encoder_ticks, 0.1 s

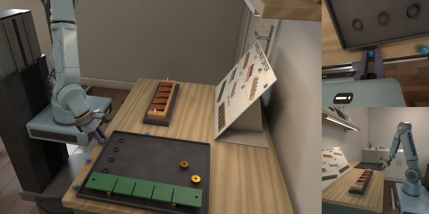R joints 34 16 -23 141 66 34 47, 327 -250 15, 44 1 -90, 2 -100 -1, 15. Torso joints 354. Base. Camera 655 -872 575, -16 84 -53, 98 20 2
2432,2234,1781,3649,2795,2438,2579,15,354,0,0,2048

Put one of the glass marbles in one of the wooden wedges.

2422,2217,1772,3643,2752,2442,2623,13,354,0,0,2048
